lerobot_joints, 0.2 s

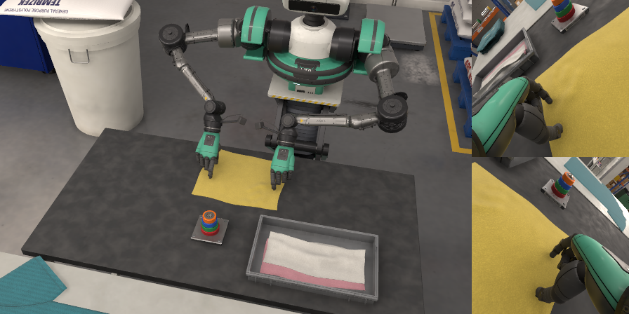R joints 70 81 -92 128 33 -51 69, 423 -267 14, 0 1 -100, 100 0 0, 41, tips 14 8 124, 15 84 125, 7 44 75, -10 40 66, -21 39 60. L joints 81 21 -101 109 33 -82 97, 435 -36 15, 0 -1 -100, -100 1 0, 26, tips 15 -18 124, 15 -75 125, 7 -43 71, -10 -40 63, -21 -39 56. Torso joints 261. Base. Camera 1622 97 1193, -72 -17 -67, -24 97 1
{"right_j1.pos": 70.1, "right_j2.pos": 81.2, "right_j3.pos": -92.5, "right_j4.pos": 128.3, "right_j5.pos": 32.6, "right_j6.pos": -51.1, "right_j7.pos": 69.2, "right_grip.pos": 43, "right_thumb_x.pos": 14.4, "right_thumb_y.pos": 7.7, "right_thumb_z.pos": 124.5, "right_index_x.pos": 14.6, "right_index_y.pos": 84.0, "right_index_z.pos": 125.1, "right_middle_x.pos": 6.6, "right_middle_y.pos": 43.8, "right_middle_z.pos": 74.5, "right_ring_x.pos": -9.7, "right_ring_y.pos": 40.4, "right_ring_z.pos": 65.9, "right_little_x.pos": -21.3, "right_little_y.pos": 39.0, "right_little_z.pos": 59.5, "left_j1.pos": 80.6, "left_j2.pos": 21.5, "left_j3.pos": -101.2, "left_j4.pos": 109.4, "left_j5.pos": 33.1, "left_j6.pos": -81.8, "left_j7.pos": 97.3, "left_grip.pos": 27, "left_thumb_x.pos": 14.8, "left_thumb_y.pos": -18.4, "left_thumb_z.pos": 124.0, "left_index_x.pos": 15.4, "left_index_y.pos": -74.8, "left_index_z.pos": 124.7, "left_middle_x.pos": 6.7, "left_middle_y.pos": -43.4, "left_middle_z.pos": 71.3, "left_ring_x.pos": -9.7, "left_ring_y.pos": -40.1, "left_ring_z.pos": 63.2, "left_little_x.pos": -21.3, "left_little_y.pos": -39.4, "left_little_z.pos": 56.5, "t1.pos": 261.0, "forward.pos": 0.0, "left.pos": 0.0, "turn_left.pos": 0.0}

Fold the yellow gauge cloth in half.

{"right_j1.pos": 70.0, "right_j2.pos": 81.0, "right_j3.pos": -92.5, "right_j4.pos": 128.2, "right_j5.pos": 33.1, "right_j6.pos": -51.4, "right_j7.pos": 68.9, "right_grip.pos": 26, "right_thumb_x.pos": 14.5, "right_thumb_y.pos": 11.7, "right_thumb_z.pos": 124.6, "right_index_x.pos": 14.7, "right_index_y.pos": 79.2, "right_index_z.pos": 125.2, "right_middle_x.pos": 6.6, "right_middle_y.pos": 43.8, "right_middle_z.pos": 74.6, "right_ring_x.pos": -9.8, "right_ring_y.pos": 40.7, "right_ring_z.pos": 65.2, "right_little_x.pos": -20.8, "right_little_y.pos": 38.9, "right_little_z.pos": 58.8, "left_j1.pos": 80.5, "left_j2.pos": 21.3, "left_j3.pos": -101.3, "left_j4.pos": 109.0, "left_j5.pos": 33.3, "left_j6.pos": -81.7, "left_j7.pos": 97.1, "left_grip.pos": 2, "left_thumb_x.pos": 16.7, "left_thumb_y.pos": -35.5, "left_thumb_z.pos": 121.1, "left_index_x.pos": 17.4, "left_index_y.pos": -58.4, "left_index_z.pos": 121.8, "left_middle_x.pos": 6.7, "left_middle_y.pos": -43.4, "left_middle_z.pos": 68.3, "left_ring_x.pos": -9.7, "left_ring_y.pos": -40.1, "left_ring_z.pos": 60.1, "left_little_x.pos": -20.3, "left_little_y.pos": -39.4, "left_little_z.pos": 54.9, "t1.pos": 260.5, "forward.pos": -0.2, "left.pos": 0.1, "turn_left.pos": 0.0}
